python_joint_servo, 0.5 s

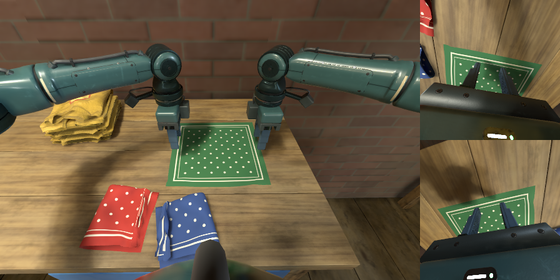R joints 96 31 -97 87 96 -88 -35, 510 -139 873, -1 -1 -100, -100 0 1, 43. L joints 94 26 -92 85 94 -90 -31, 508 96 876, 0 -1 -100, 100 0 0, 43. Torso joints 292. Base. Head 0 42. Camera 113 0 1226, 74 0 -67, 0 -100 0
right.servo_j([1.683, 0.542, -1.688, 1.515, 1.671, -1.530, -0.609])
right.gripper.move(0.043)
left.servo_j([1.633, 0.446, -1.606, 1.479, 1.633, -1.563, -0.534])
left.gripper.move(0.043)
torso.move(0.292)
base.move(0.000, 0.000, 0.000)
head.move(0.001, 0.733)

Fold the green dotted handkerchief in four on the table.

right.servo_j([1.653, 0.440, -1.675, 1.276, 1.662, -1.540, -0.744])
left.servo_j([1.615, 0.359, -1.598, 1.247, 1.620, -1.569, -0.679])
head.move(0.001, 0.736)
